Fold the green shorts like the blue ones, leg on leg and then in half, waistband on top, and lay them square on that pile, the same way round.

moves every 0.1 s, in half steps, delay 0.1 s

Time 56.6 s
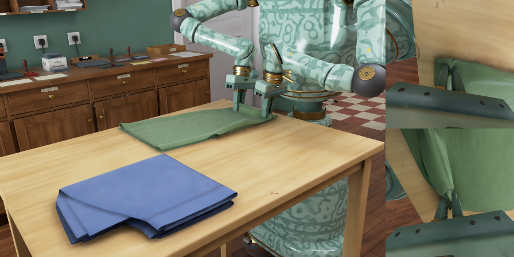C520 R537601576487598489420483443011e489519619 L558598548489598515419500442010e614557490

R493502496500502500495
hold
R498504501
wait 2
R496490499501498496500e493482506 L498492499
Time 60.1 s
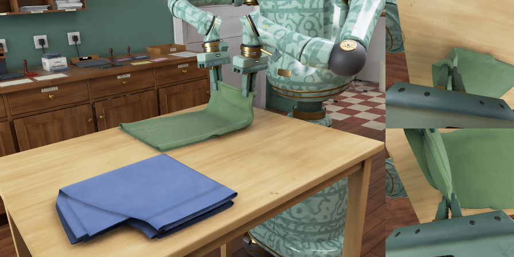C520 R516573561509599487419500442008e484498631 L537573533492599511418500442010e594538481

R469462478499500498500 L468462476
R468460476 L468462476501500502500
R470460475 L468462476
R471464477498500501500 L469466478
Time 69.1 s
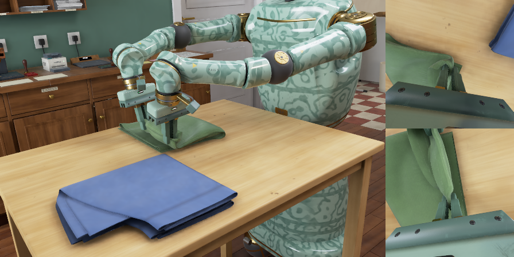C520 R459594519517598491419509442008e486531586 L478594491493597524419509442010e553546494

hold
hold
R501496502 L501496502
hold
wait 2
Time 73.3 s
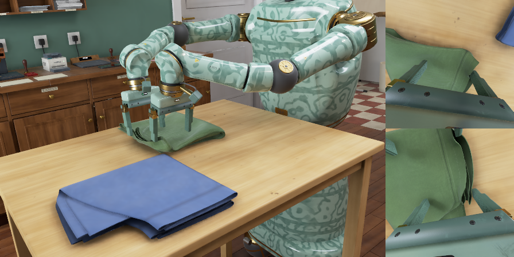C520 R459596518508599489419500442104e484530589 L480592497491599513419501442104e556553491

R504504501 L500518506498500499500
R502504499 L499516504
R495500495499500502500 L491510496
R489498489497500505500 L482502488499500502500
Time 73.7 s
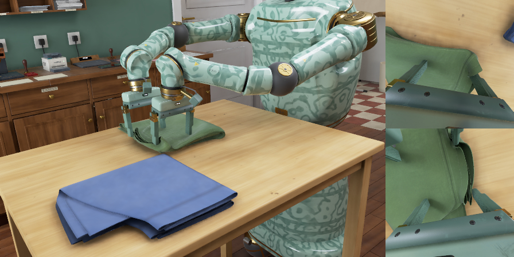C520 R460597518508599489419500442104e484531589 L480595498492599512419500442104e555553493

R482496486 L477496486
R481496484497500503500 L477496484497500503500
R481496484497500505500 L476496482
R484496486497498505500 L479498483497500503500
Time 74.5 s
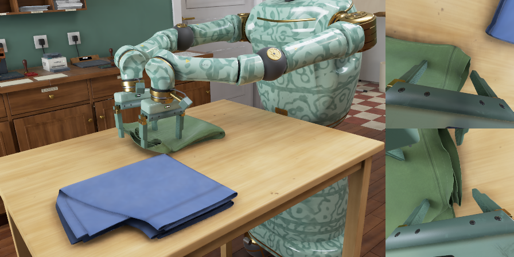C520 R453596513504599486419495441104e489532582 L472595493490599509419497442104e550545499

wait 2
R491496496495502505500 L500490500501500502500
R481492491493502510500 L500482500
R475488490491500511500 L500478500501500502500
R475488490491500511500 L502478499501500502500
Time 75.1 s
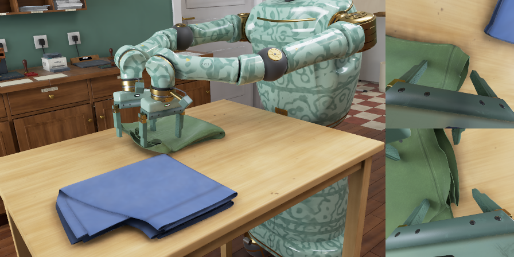C520 R451595512499598483419489442104e488532584 L472593493489599510419496442104e550544498

R475490490491500513500 L501478498501500504500
R476492490491500513496 L501480498
R476492490491500513500 L506480500
R476494490491500513496 L511478503
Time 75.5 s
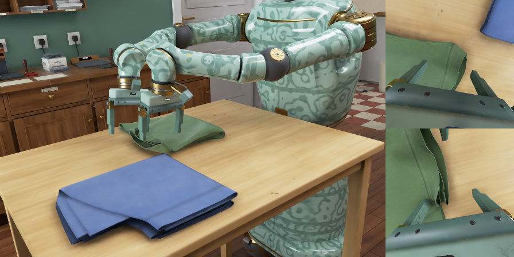C520 R445593510491597476420479443100e487531585 L472589492487599510419495442104e551544496

R478496489491502513500 L516478504
R478496489491500513496 L519478501
R478494489491500513500 L518478503
R478492489491500513500 L518478503
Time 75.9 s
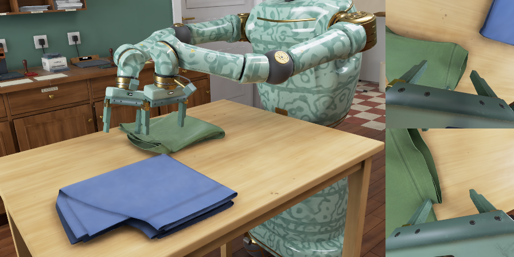C520 R440593507481593470423467445092e486532586 L476584493487599510419495442104e554547492

R485484492494500508500 L518480505
R493476496497500503500 L519484507
R497470497 L519488509
R498468499 L519488509
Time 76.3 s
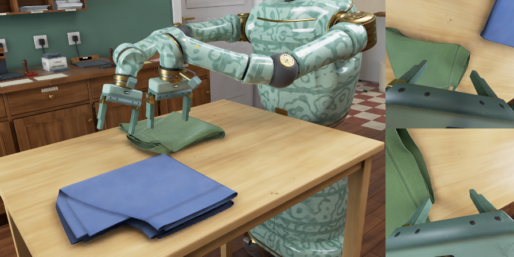C520 R438589506478592467424462446092e486530586 L479581494487599510419495442104e556548489

R497470497 L519488509
R497472497 L519488509
R499482498 L512492507
hold
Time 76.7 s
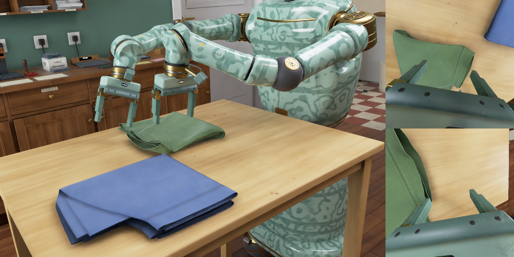C520 R437583505478592467424462446092e487528585 L483578496487599510419495442104e558550486

R501498502
hold
R504496505500500500497 L505498503500500500495
R522494525504500499500 L516498512498500501500
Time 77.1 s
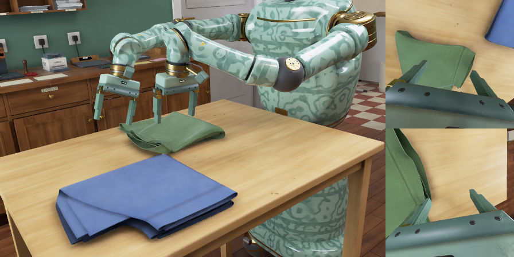C520 R437583505478592467424462446091e486527586 L483578496487599510419495442104e558550486

R541488551507500496497 L527500524496500501492
R552484567509502493500 L535500530496500501500
R554484568509502493497 L538500531496500499495
R553486564509500493500 L537502529496500499500
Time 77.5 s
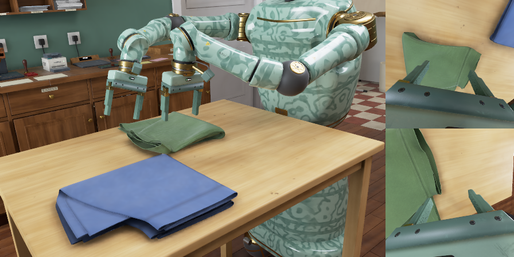C520 R446581517480594472423468445083e479521601 L490579501486599507419493442089e562553482

R553486564509500493497 L537502529496500499496
R554486566510500493500 L537502529
R556486565510500493497 L537502529498500499495
R556496565509500493500 L533504528496500499500
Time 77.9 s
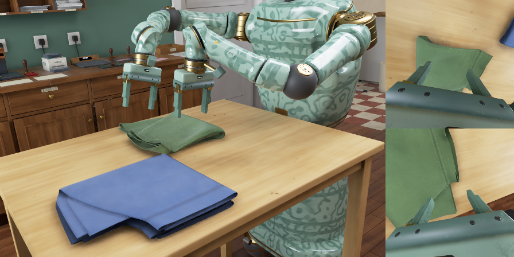C520 R458578531484596478422474444077e476515613 L497579507486599504419491442080e566553478

R556508565509502493497 L530508527494500500496
R556516565509502495500 L528510527494500500500e508506498
R558516565509500495497 L528510525496500499496e506508498
R560514566507500496500 L530510527496500499500
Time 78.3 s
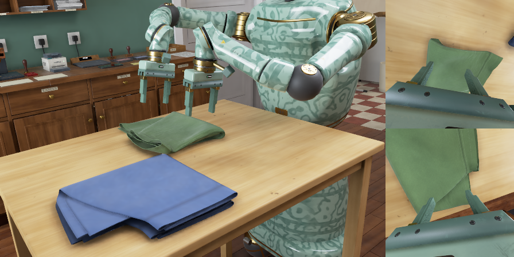C520 R469580544487598483420480443071e475514624 L503581513486599500419488442072e568554477

R558516567507500496497 L530512527494500500496
R558516565509500495500 L528510527494500500500
R555514562509500495500 L526508526496500499500
R534508540 L517504516498500499500
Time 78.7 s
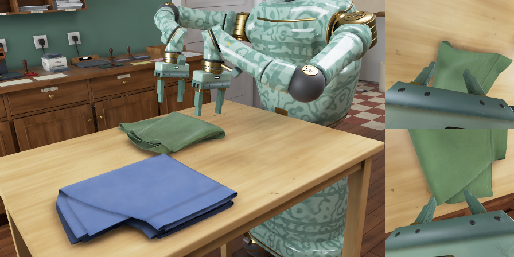C520 R480583556489599488420484442068e475514633 L508584517486599495419486443068e568554476

L508502506
R502500501
hold
hold
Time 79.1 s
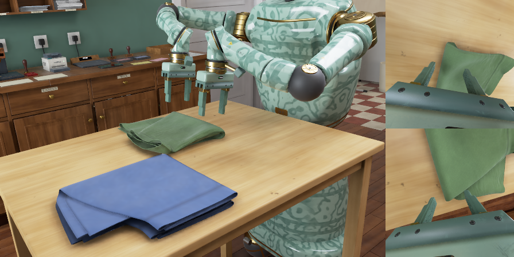C520 R483584559490599489420486442068e475514634 L510584519486599495419486443068e568554476

L500498500
R500506500 L500504500
R501518498 L502516499498500501500
R501526496500502500500 L502526501
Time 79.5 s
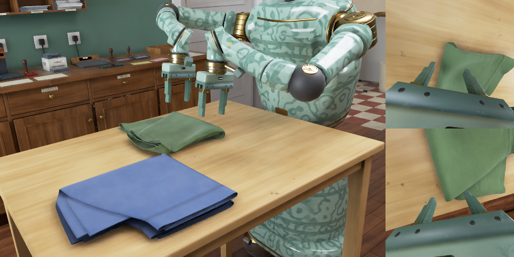C520 R483586559490599489420486442068e475515634 L510586519486599494419486443068e569555476

R500528494 L504528499498500501500
R501528496501500502500 L504526499e507528509
R501526496 L504526499498498501500e507528510
R501526498 L502526501
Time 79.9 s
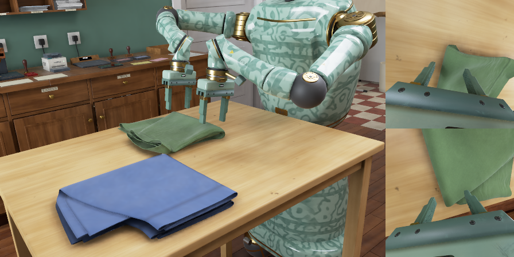C520 R483592558490599490420486442068e474518631 L510592518486599493420485442068e570560478

R499524498 L501524502
R500522500 L501522502
R502520499 L500520500
R502516501 L502514499
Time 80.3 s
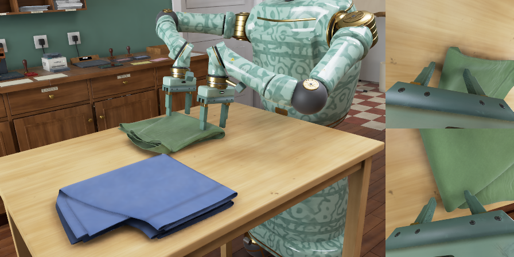C520 R483597558490599490420486442068e474521630 L510597518486599493420485442068e572564479

L502506499
hold
R500498500
hold
R500500500 L500500500
R502502499 L500502500
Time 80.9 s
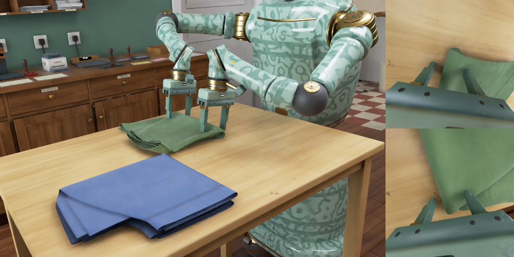C520 R483598558490599490420486442068e474522630 L510598518486599493420485442068e572565479

R500504500 L501504502
R500506500 L500506500
R500506500 L500506500
R500504500 L500506500
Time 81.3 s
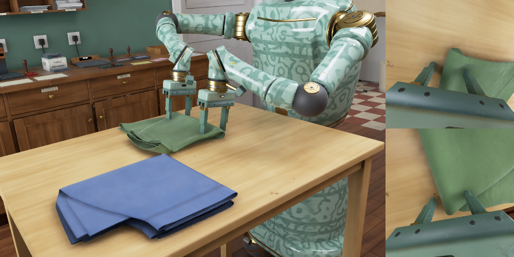C520 R483600557490599490420486442068e474522630 L510599518486599493420485442068e572566479

R500504500 L500506500
R500506500
R500506500
L500504500
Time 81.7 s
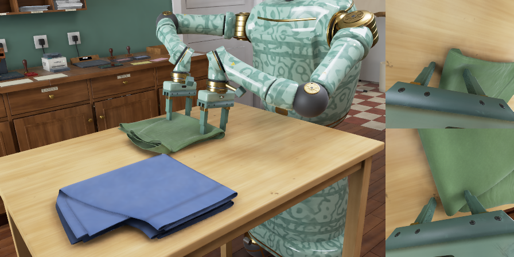C520 R483600557490599490420486442068e474523630 L510599518487599493420485442068e572566480

L500504500498500501500
hold
hold
R500506500499502502496 L500504500501500502496
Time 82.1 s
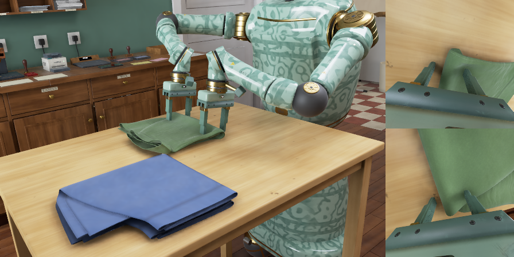C520 R483600557490599490420486442068e474523630 L510599518487599493420485442068e572566480

R498506499
R495504497499500502496 L497504497499500502495
R495504495 L495504497
R495504495498500501496 L495504495498500501496
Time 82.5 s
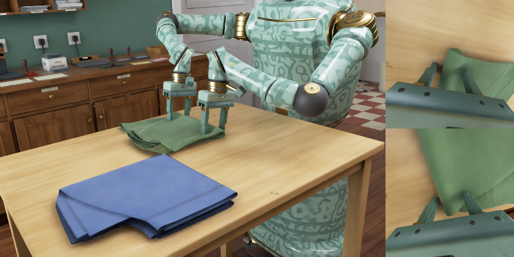C520 R482600557489599490419485443057e474523629 L510599518486599492420484442056e572566480

R492504494 L493504496
R495504495498500501495 L493504496499500502495
R495504495 L493504496
R495504495498500501496 L495504497501500502496
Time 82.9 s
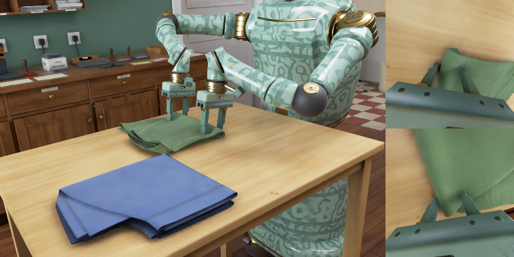C520 R482600557489599490419485443052e474523629 L509599518486599492420484443052e572566480

L495504495
R495504495499500502496 L495504495499500502495
R495504495 L493502496497498503500
R495504495497500503495 L495504497497498503496
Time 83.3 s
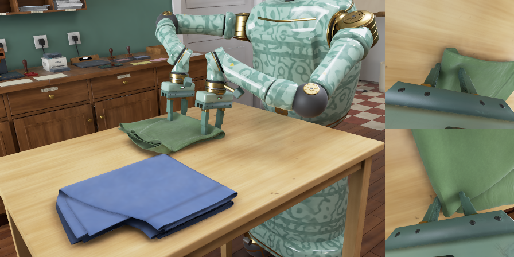C520 R481600556488599489420484443040e474523629 L508599517485598491420482442040e572566480

R495504495497500503500 L495504495497500505500
R495504497497500505496 L495504497497500505496
R495504495497500505500 L495504495
R495504497497500503495 L495504495497500503495
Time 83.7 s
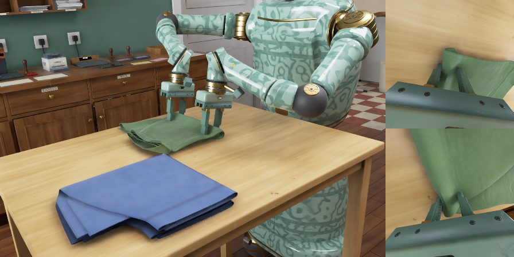C520 R480600555485598487420480443032e474523629 L507599516482598490421480443032e572567480

R495506495497500503500 L495504495497500505500
R495504497497500505496 L495504497495500505496
R495504495495500505500 L495504495495500505500
R495504497495500505494 L495504495496500507494
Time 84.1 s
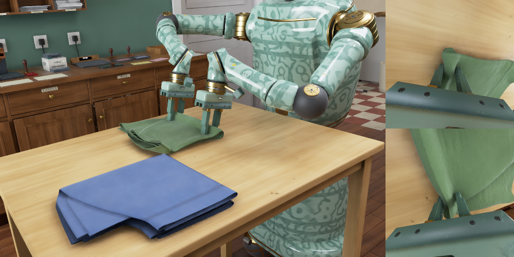C520 R479600555482597485421477444028e474523629 L507599516479597487421476444028e572567480

R493504496 L492504494
R490502494499500502494 L490500493499500502494
R490502494 L488500493
R493504498500500500494 L493502496500500500494
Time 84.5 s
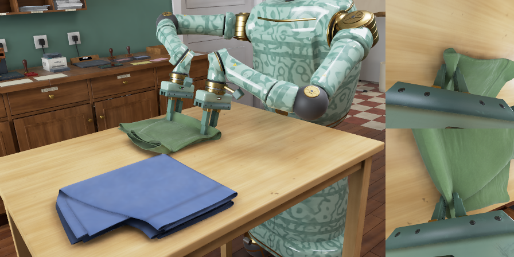C520 R477600553480596483421474444017e474523629 L505599515477596486422473444016e573568481

hold
R498506501502500499494 L499504496500500500494
hold
R500508500502500499494
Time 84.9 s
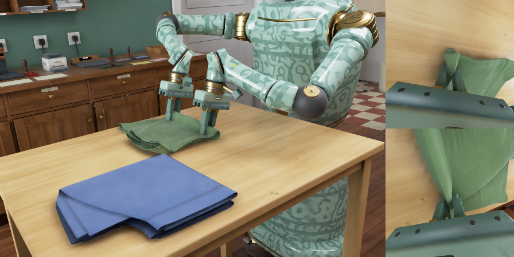C520 R477600553480596483421474444016e474523629 L505599515477596486422473444015e573568481

L499504498
L499504498500500500495
R499508502
L499504498500500500504
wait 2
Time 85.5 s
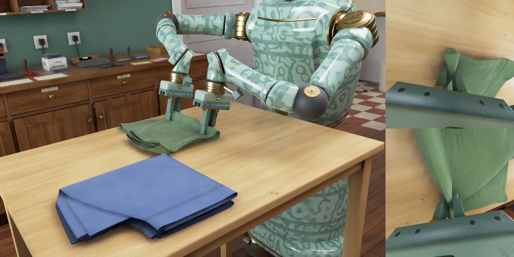C520 R477599553480596483422474444015e474523629 L505599515476596486422473444014e573568481

R498494501 L496490495499498498500
R495480497501500498500 L494476493
R490468494501500498504 L491464490499500498500
R488456493500500500500 L489458489500500500504
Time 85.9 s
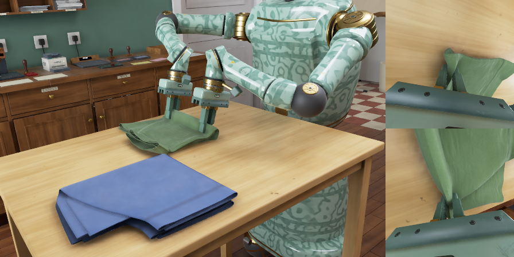C520 R476596553481597484421475444013e474521629 L503595514478596486422474444013e571564480

R487452491499500502504 L487454489498500501500
R485454490 L487454489
R487458491499500502500 L487456491499500502500
R489456491 L487458491499500502500
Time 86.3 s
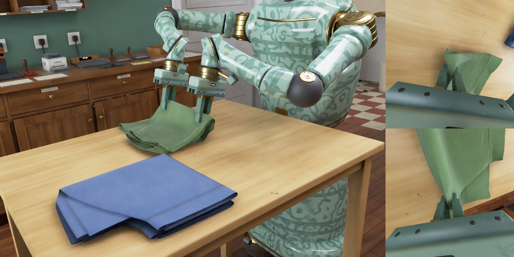C520 R473587550480596483422473444013e475516629 L500586511477596485422473444013e568557478

R490458493499500502500 L489458491499500502500e489476499
R487456491499500502500 L489458491499500502500
R489456491499500502500 L490458493499500502500
R490456493499500502500 L490456493497500503500
